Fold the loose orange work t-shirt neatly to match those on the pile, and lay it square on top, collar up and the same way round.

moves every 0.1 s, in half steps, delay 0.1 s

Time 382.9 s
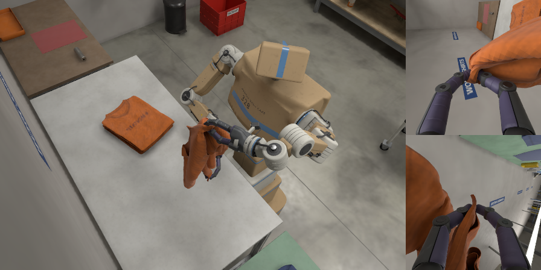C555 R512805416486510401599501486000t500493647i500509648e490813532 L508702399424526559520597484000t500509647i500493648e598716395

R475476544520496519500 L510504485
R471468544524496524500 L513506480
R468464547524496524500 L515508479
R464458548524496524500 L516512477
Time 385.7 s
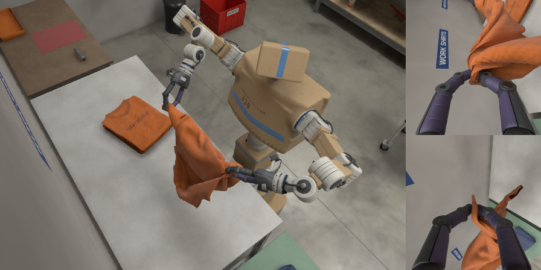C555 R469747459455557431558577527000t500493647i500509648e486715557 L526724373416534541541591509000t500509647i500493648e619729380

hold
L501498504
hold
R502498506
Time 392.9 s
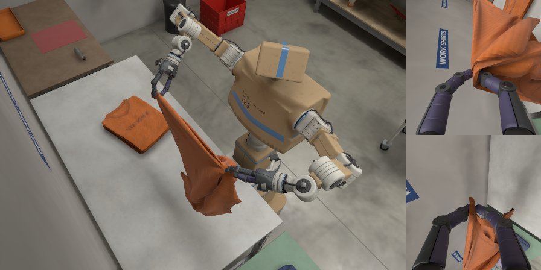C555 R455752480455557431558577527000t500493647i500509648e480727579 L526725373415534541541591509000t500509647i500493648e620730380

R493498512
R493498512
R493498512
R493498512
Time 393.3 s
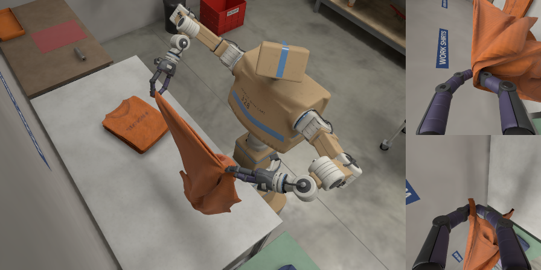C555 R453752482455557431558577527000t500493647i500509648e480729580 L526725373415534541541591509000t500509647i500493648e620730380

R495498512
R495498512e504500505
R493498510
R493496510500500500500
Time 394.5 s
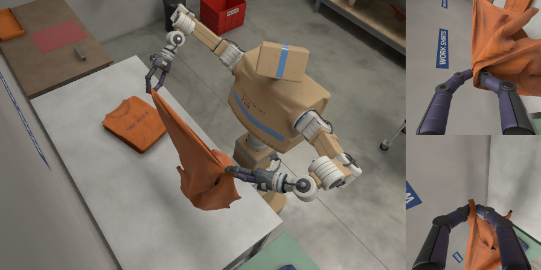C555 R448753487456557431558577527000t500493647i500509648e481732585 L526725374415534541541591509000t500509647i500493648e620730380

R493500512
R493498512
R491498513
R491498513
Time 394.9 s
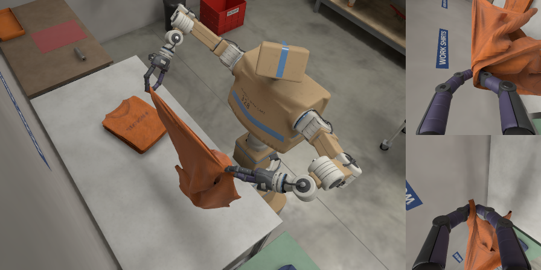C555 R446753489456557431558577527000t500493647i500509648e481733586 L526725374415534541541591509000t500509647i500493648e620730380

R491498513
R493498512
R493500512
R491500513
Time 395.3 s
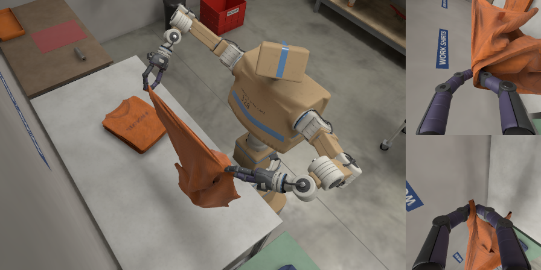C555 R445753490456557431558577527000t500493647i500509648e481734587 L526725374415534541541591509000t500509647i500493648e620730380

R491498513
R491498513
R492498515
R492500515
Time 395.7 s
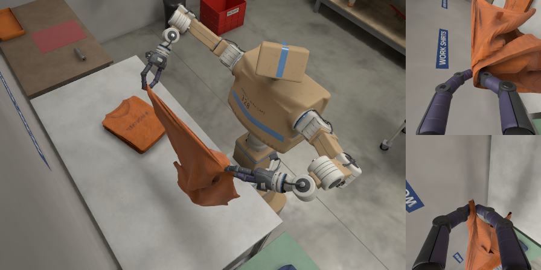C555 R443753492456557431558577527000t500493647i500509648e481735588 L526725374416534541541591509000t500509647i500493648e619730380

R493500512
R491500513
R492498515
R492498515
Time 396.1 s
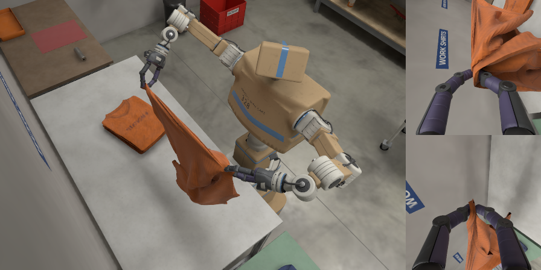C555 R442753494456557431558577527000t500493647i500509648e481736590 L526725374416534541541591509000t500509647i500493648e619730380

R506498498 L503498503500500500500
hold
hold
hold
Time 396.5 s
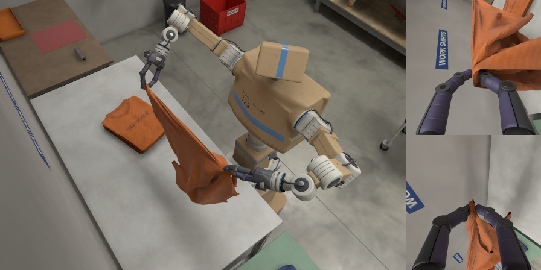C555 R442753493456557431558577527000t500493647i500509648e481735589 L525725374416535541542591509000t500509647i500493648e619730380

hold
hold
hold
hold
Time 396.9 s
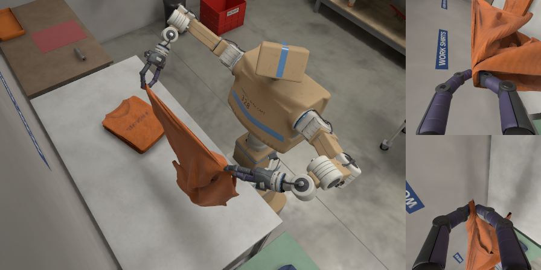C555 R442753493456557431558577527000t500493647i500509648e481735589 L525725375416535541542591509000t500509647i500493648e619730380

hold
hold
hold
hold
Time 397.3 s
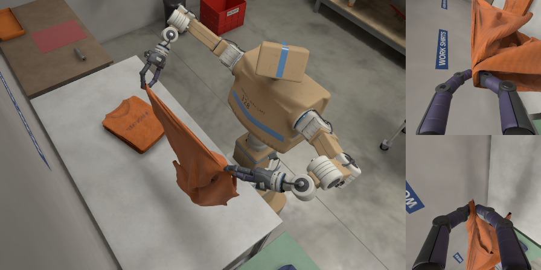C555 R442753493456557431558577527000t500493647i500509648e481735589 L525725374416535541542591509000t500509647i500493648e619730380

hold
hold
hold
hold
hold
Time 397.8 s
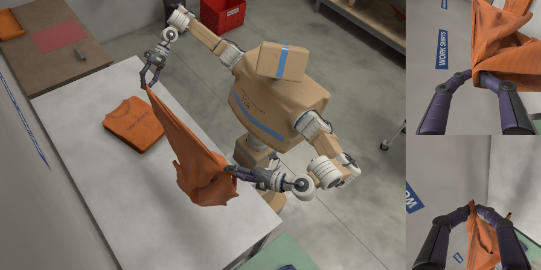C555 R442753493456557431558577527000t500493647i500509648e481735589 L525725374416535541542591509000t500509647i500493648e619730380

hold
hold
hold
hold
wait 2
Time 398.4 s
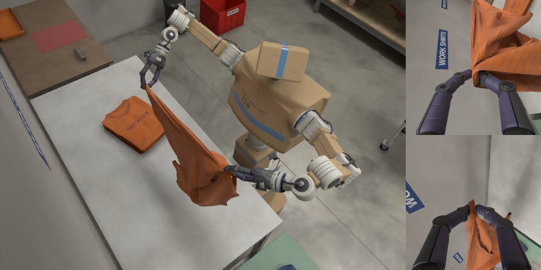C555 R442753493456557431558577527000t500493647i500509648e481735589 L525725374416535541542591509000t500509647i500493648e619730380

hold
R509490493497500497500
R517480481491500492500 L504498501
R527468463487502489500 L504502505
R534458453482502487500 L501506510t500466477
R540450449481500485500 L498512515
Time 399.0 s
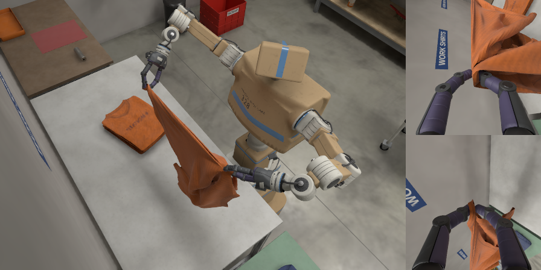C555 R446749487459555427563575522000t500493647i500509648e480733585 L525725375416535541541591509000t500509647i500493648e620731379

R538446452481498485500 L495516518
R539444454479500485500 L492518523
R537442456479500485500 L489518526
R538440458482500487500 L487520529
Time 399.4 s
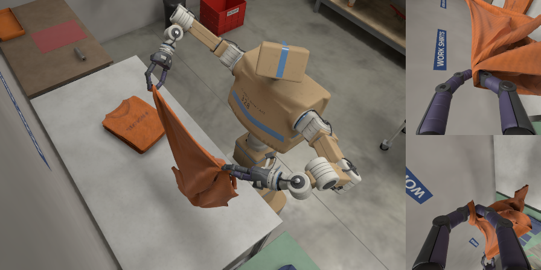C555 R455736475465548419572569510000t500493647i500509648e480728579 L522730379416535541542591509000t500509647i500493648e621737376

R535440461482500487500e507476473 L487524527499500502500
R530444467483498484500e506480477 L489522526491504507500
R528450473484498480500 L490520524482508511500
R523454479484496480500 L490518524477510515500
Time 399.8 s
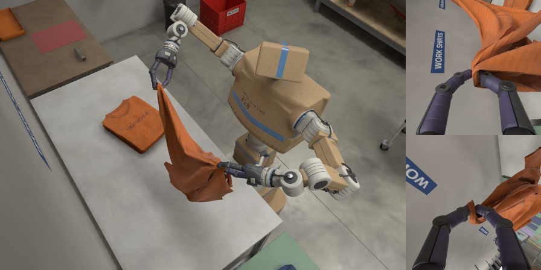C555 R461726468471543415579562504000t500493647i500509648e482723574 L520735384415534541539592504000t500509647i500493648e622743374

R521456479483496478500 L486520525474512518500
R522454481485496477500 L485522527472512518500
R522452481485496477500 L485526527472512518500
R522450483486496479500 L485526527472510518500
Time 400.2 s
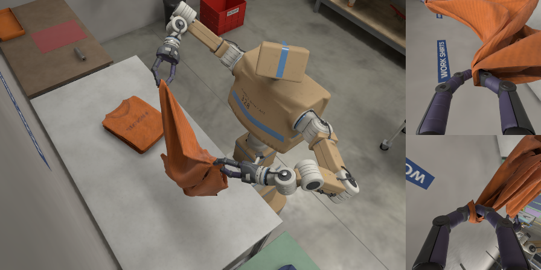C555 R465717463480538410588548500000t500493647i500509648e482722570 L516740388415532541527595483000t500509647i500493648e623748373

R524450483485496477500 L482530530472512518500
R525448485485498477500 L480532533472512518500
R523448485485498477500 L480532533473512516500
R525442485485496477500 L479534535471510516500
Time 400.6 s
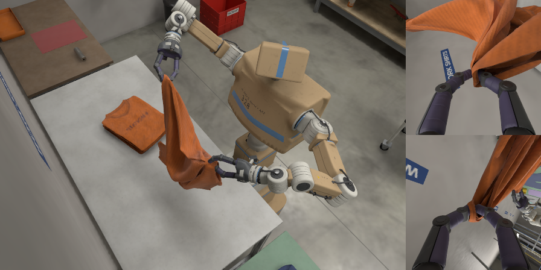C555 R470706459487531406594533498000t500493647i500509648e482720566 L512747394414529542513592462000t500509647i500493648e622752372

R523444485485496477500 L477536536472510518500
R523442485485496477500 L476538538472512518500
R523442485485498477500 L476540538472512518500
R525440487485498477500 L474540541472512518500
